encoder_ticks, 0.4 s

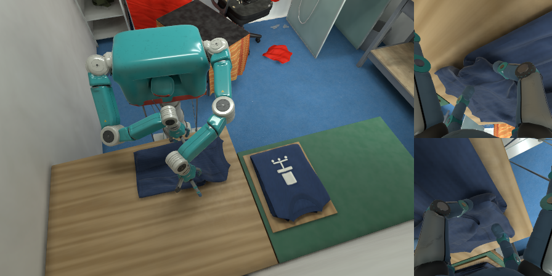R joints 55 9 -57 109 -123 105 163, 308 40 91, -2 17 -99, -34 93 16, 41, tips 0 -27 123, 96 0 108, 0 27 123, -94 0 111. L joints 85 13 -82 55 -98 91 -16, 525 65 79, -1 25 -97, 25 -94 -25, 41, tips 0 28 123, 97 0 108, 0 -27 123, -95 0 110. Torso joints 434. Base. Camera 925 61 1132, -50 9 -86, 18 98 0
2670,2155,1402,3285,648,3245,3898,41,0,-27,123,96,0,108,0,27,123,-94,0,111,3016,2199,1117,2676,932,3089,1861,41,0,28,123,97,0,108,0,-27,123,-95,0,110,434,0,0,2048

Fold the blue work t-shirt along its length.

2747,2188,1366,3289,728,3241,3817,41,0,-28,123,96,0,108,0,27,123,-96,0,108,3016,2242,1145,2726,947,3074,1864,41,0,28,123,96,0,109,0,-27,123,-97,0,108,433,0,0,2048
